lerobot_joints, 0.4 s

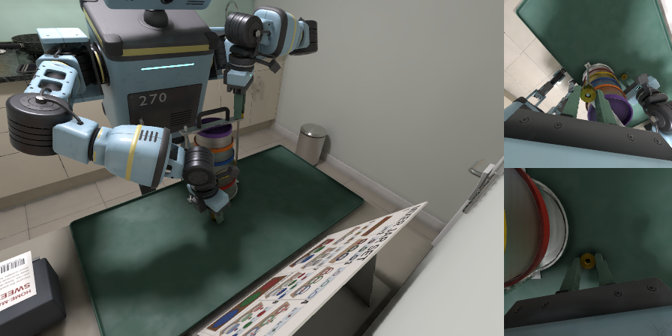R joints 110 22 -107 85 -79 62 -42, 518 -53 20, -5 24 -97, 98 20 0, 27. L joints 131 29 -87 109 110 -96 -58, 411 91 268, 0 0 -100, 65 -76 0, 27. Torso joints 451. Base. Camera 953 -312 572, -60 53 -59, 61 79 9
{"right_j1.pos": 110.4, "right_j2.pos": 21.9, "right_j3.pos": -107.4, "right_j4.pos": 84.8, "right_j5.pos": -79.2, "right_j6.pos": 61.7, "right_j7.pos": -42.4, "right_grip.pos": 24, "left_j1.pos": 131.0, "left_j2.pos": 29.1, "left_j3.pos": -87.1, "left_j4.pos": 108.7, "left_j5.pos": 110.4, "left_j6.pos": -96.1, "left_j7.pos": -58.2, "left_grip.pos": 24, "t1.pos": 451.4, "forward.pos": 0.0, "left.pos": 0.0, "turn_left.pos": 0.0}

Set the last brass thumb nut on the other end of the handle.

{"right_j1.pos": 113.8, "right_j2.pos": 24.4, "right_j3.pos": -105.3, "right_j4.pos": 86.4, "right_j5.pos": -76.7, "right_j6.pos": 65.5, "right_j7.pos": -43.5, "right_grip.pos": 0, "left_j1.pos": 131.0, "left_j2.pos": 29.1, "left_j3.pos": -87.1, "left_j4.pos": 108.7, "left_j5.pos": 110.4, "left_j6.pos": -96.2, "left_j7.pos": -58.2, "left_grip.pos": 0, "t1.pos": 451.5, "forward.pos": 0.0, "left.pos": 0.0, "turn_left.pos": 0.0}
